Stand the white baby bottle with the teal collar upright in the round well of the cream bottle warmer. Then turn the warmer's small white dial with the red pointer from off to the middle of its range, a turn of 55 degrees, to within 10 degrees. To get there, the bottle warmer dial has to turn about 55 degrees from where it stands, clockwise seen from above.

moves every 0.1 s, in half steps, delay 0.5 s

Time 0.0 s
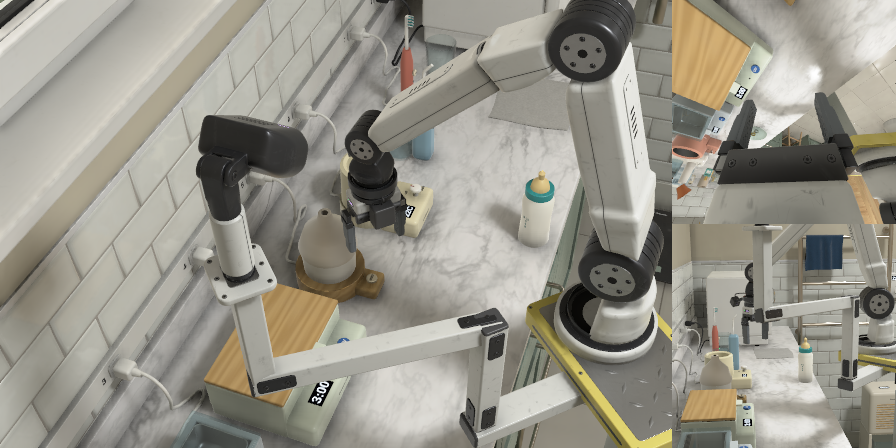C545 R501733477500600500593500538068

hold
R511502508500498500500
R530504518502494500500
R553508536504488503500
R574512549506482503500
R587514557506480503500
R593514560506480503500
R592514562506480503500
R593516560506480501500
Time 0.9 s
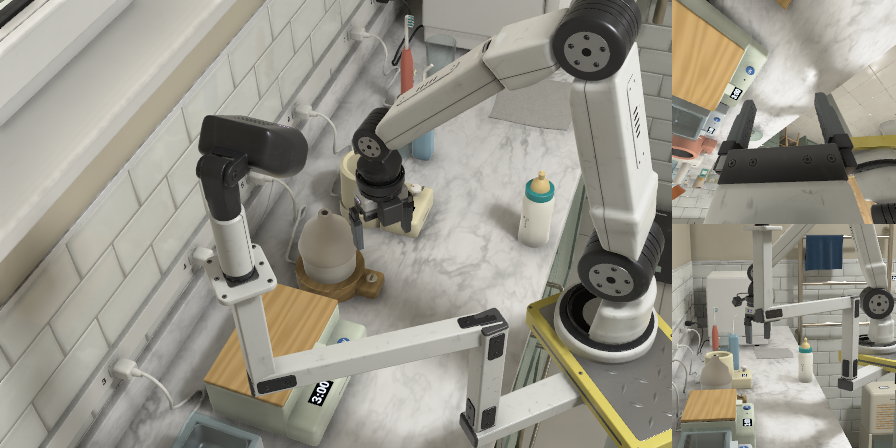C545 R507734481499600501591500542068

R593516560506480501500
R592514562506478503500
R592514562505478505500
R592514562506480503500
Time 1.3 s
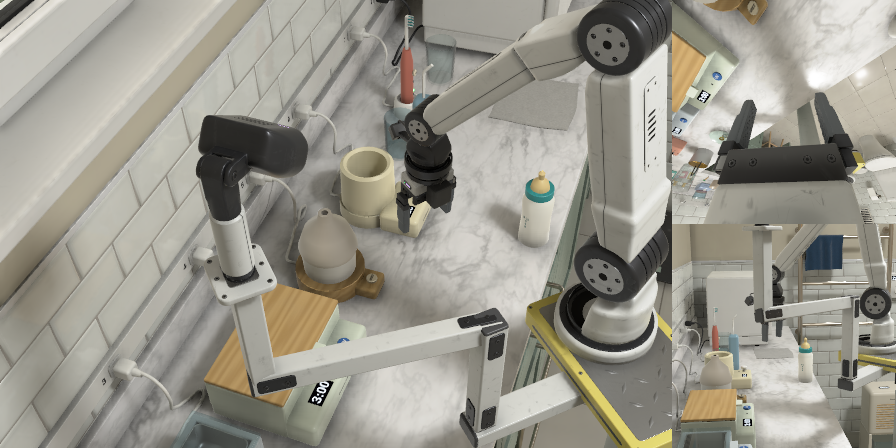C545 R528738495496600505583501556068

R593514560504480503500
R590514561504480503500
R590516561505480505500
R590516561505480505500
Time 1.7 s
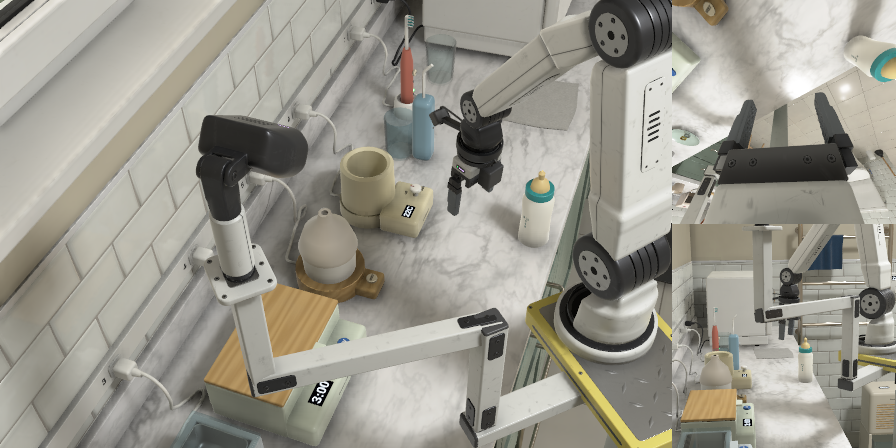C545 R545740506493599507575500567068

R579512552504482503500
R561510539502484502500
R537506523502490500500
R517502510
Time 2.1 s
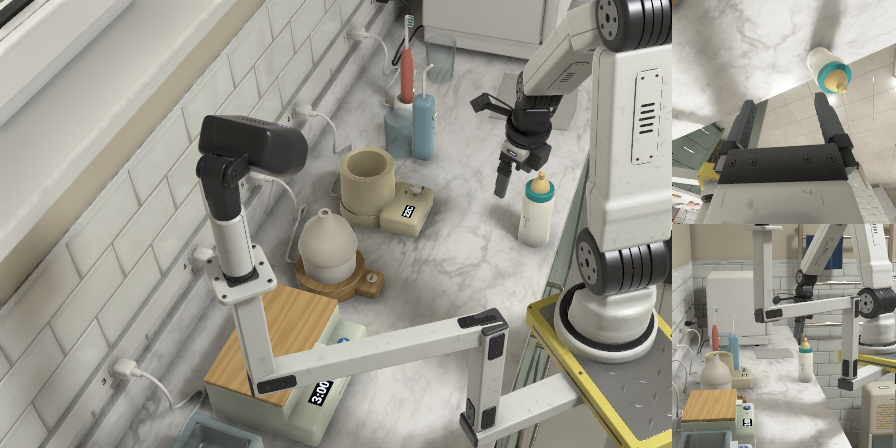C545 R566744520488599509563500578068

hold
hold
R498504500
R494522501
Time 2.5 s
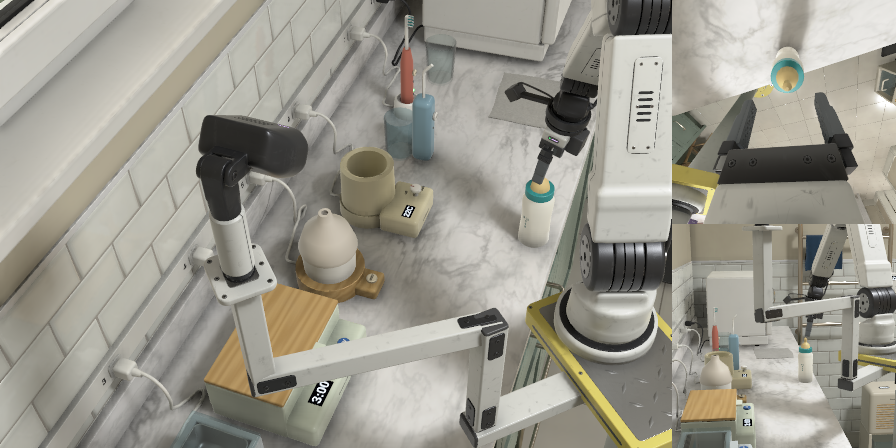C545 R577746528486598510556500583068

R490544503
R487562504
R487568504
R489558505
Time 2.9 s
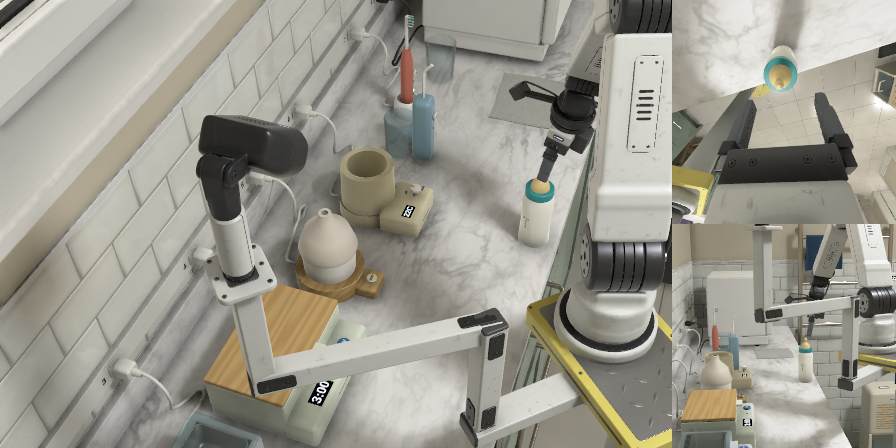C545 R577746528486599510556500583068

R492540503
R496520501
hold
hold
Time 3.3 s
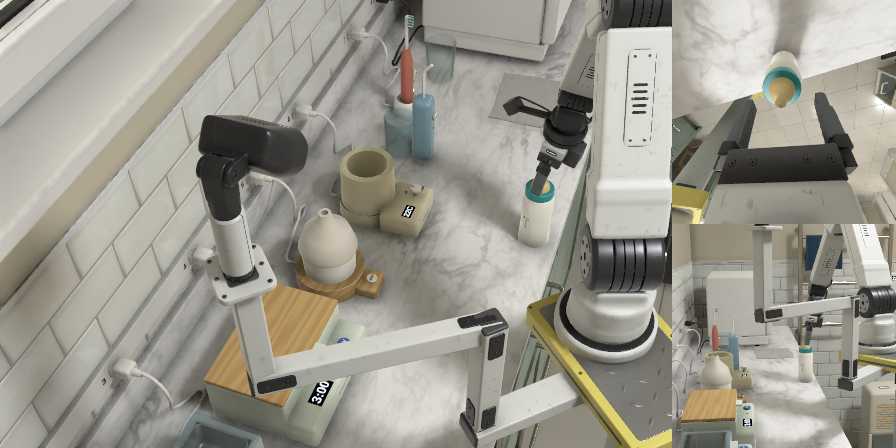C545 R575757528486599510556500583068

R500500500
hold
R500500500500500500460
R500500500500500500460
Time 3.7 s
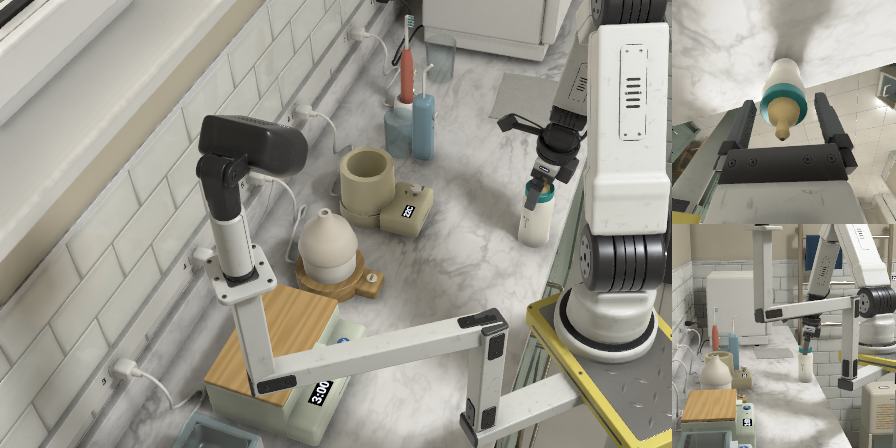C545 R574763529486599510556500583068

R500500500500500500460
R500500500500500500490
R500488500500498500490
R500466500500496500490
R498436502500492500500
R496410501500488500500
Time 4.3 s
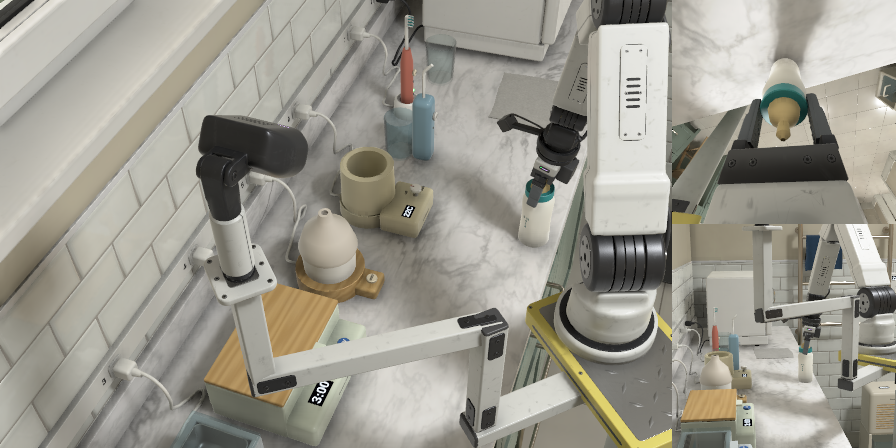C545 R574763529486599510556500583048

R487396504500484500500
R472394510500480500500
R451408517500476502500
R430426524500474502500
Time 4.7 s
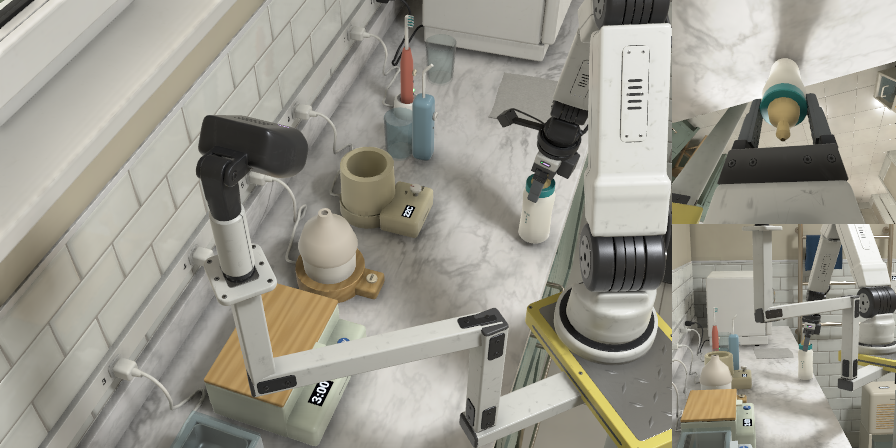C545 R574756529486599509553500585048

R411448528500472500500
R400470532500472500500
R396490534500474500500
R394498535500476502500
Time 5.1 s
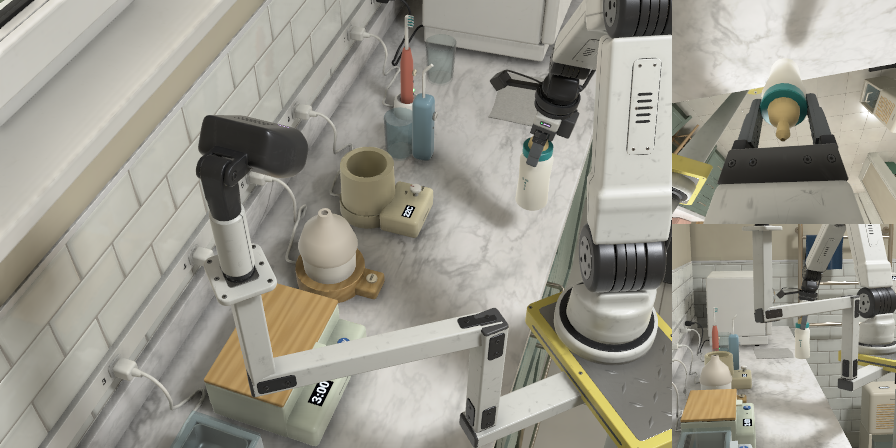C545 R568735531484599507541500591048

R394500535502476502500
R396502536502476500500
R396502536500476500500
R394502535500476500500
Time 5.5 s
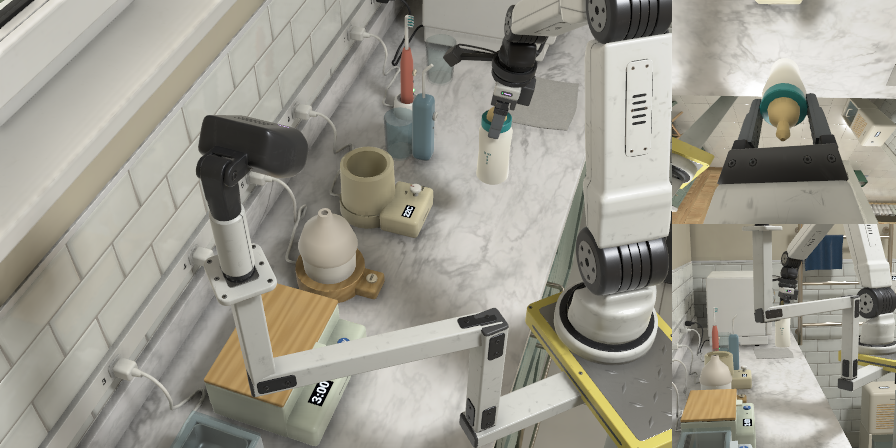C545 R546728538484599503520500598048

R394502535500476502500
R396502534500476502500
R409500531500478500500
R428500524502482500500
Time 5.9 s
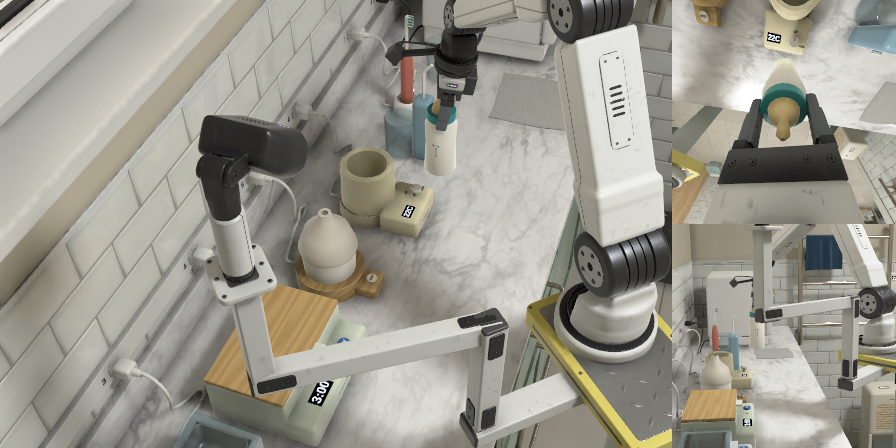C545 R526728544483599501505500600048

R455500516502490500500
R481498507
R496498501
hold
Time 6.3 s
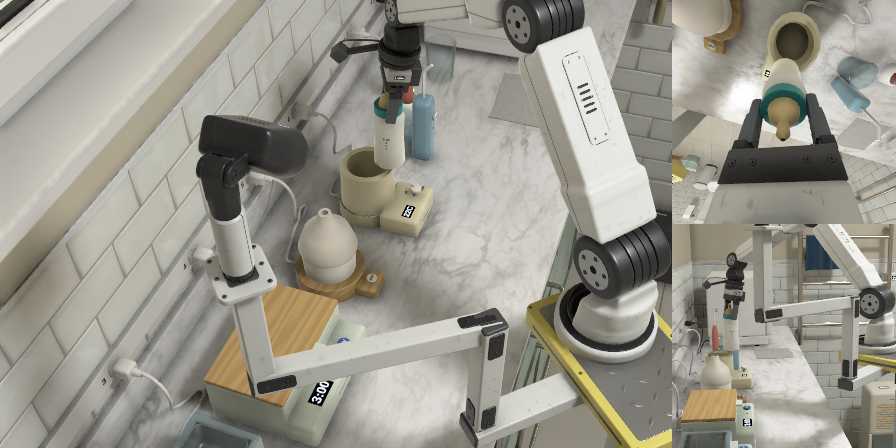C545 R505729551483599497487501599048

hold
hold
R502522502
R502546502
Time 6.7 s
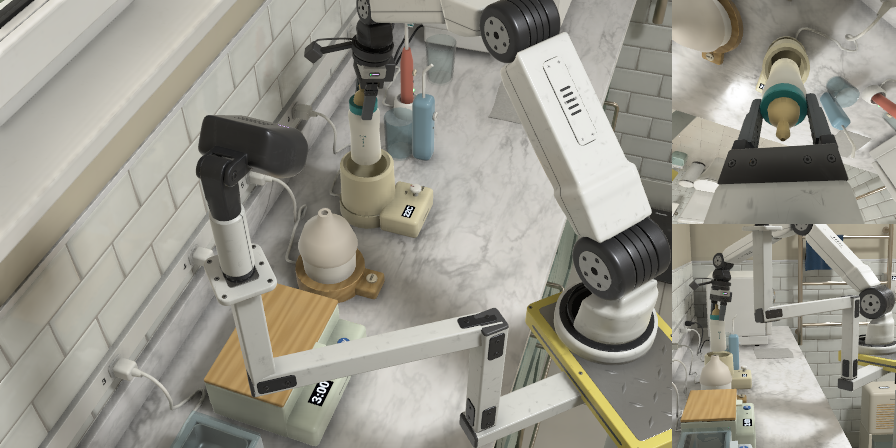C545 R499729553483599497483500599048

R500572502
R500582502
R500582500
R500568500
R500546500
R500528500
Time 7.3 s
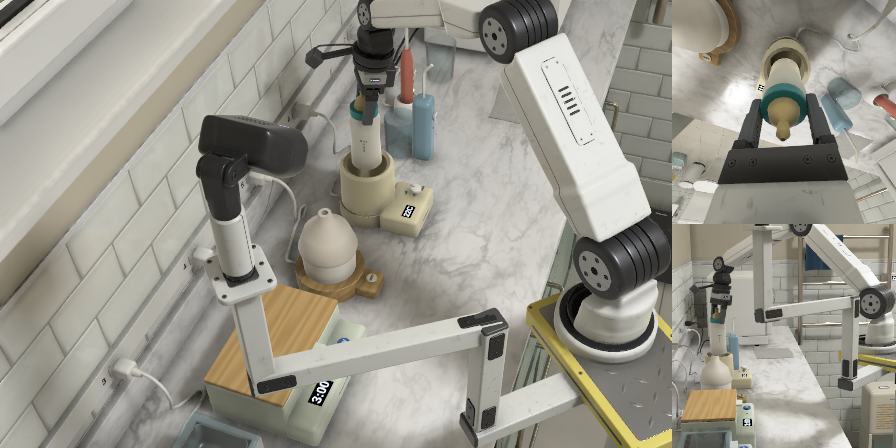C545 R499735554483599497483500599048

R500514500
hold
hold
R500500500
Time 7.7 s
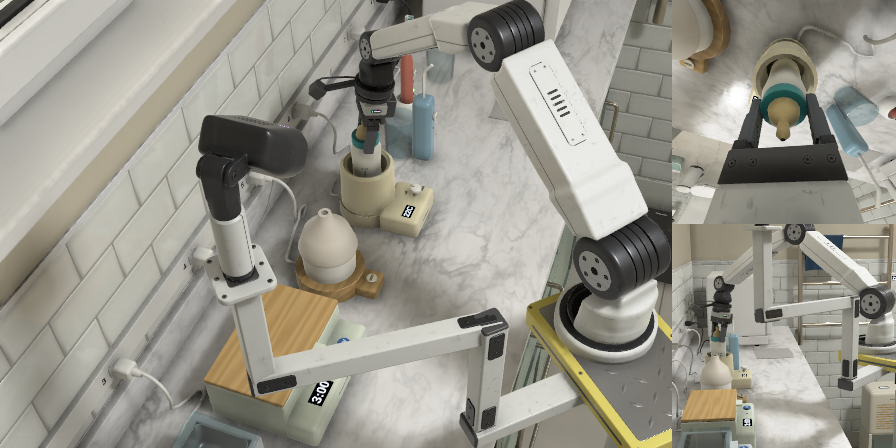C545 R499752554483599497483500599048

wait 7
R500500500500500500520
hold
hold
hold
R506500501
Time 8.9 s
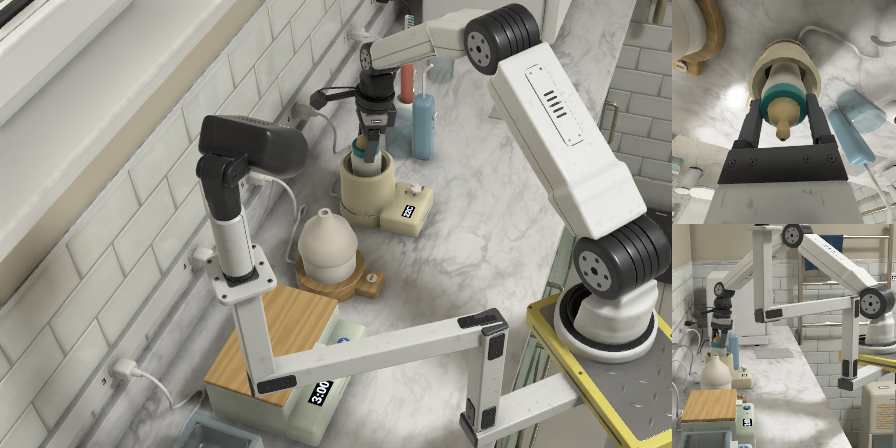C545 R499754554483599497483500599048

R526498502
R550496503
R572494502
R587500500
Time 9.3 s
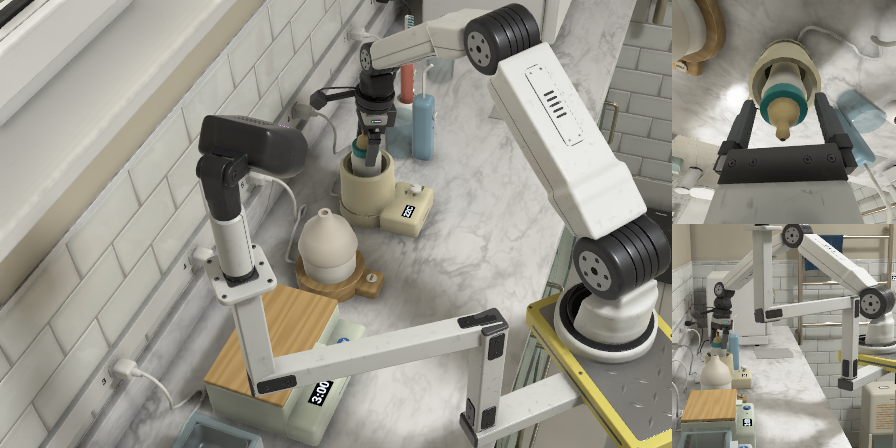C545 R499754554483599497483500599068

R580528491
R563554483
R542560478
R525550481
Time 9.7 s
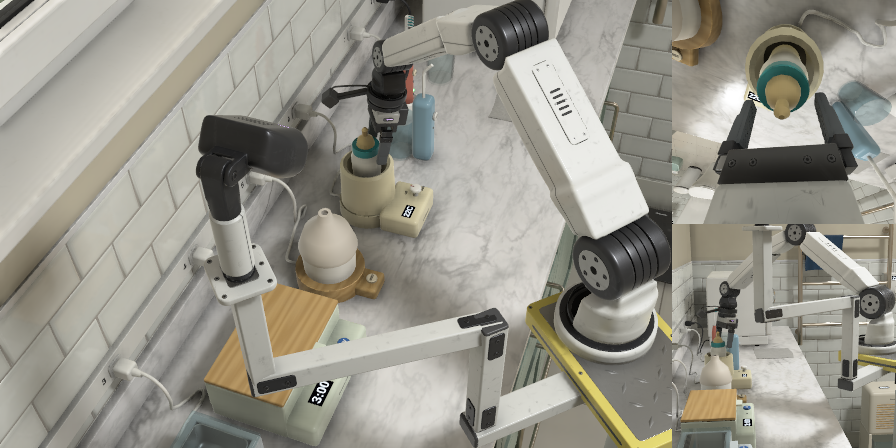C545 R508753554483599498483499599068

R512528490
hold
hold
R498502500500498500474
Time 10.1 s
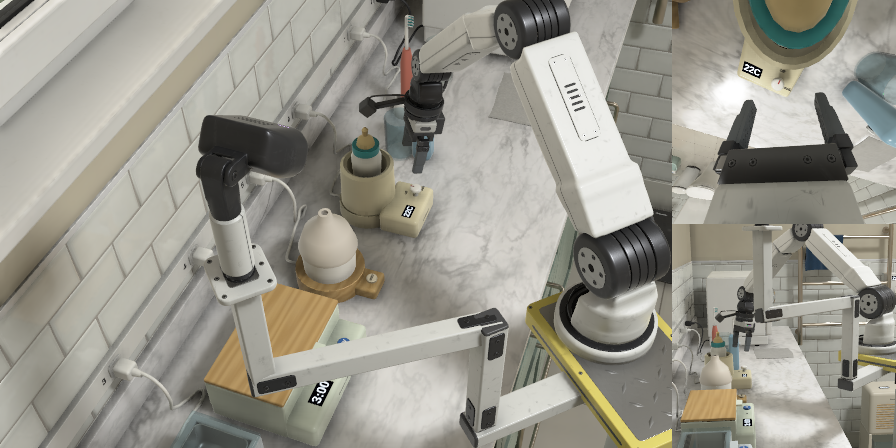C545 R522761551483599497483500599068

R496518499
R494534499
R492544499
R492544499
